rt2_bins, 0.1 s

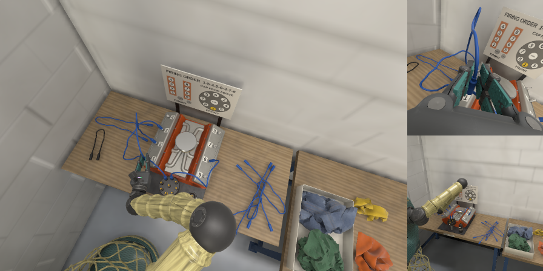R 719 -147 322, 94 20 -26, 22 -97 4, 15. Base. Camera 474 -433 1303, 40 2 -91, 19 -98 6

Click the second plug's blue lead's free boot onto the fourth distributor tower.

0 128 128 128 128 128 128 254 128 128 128
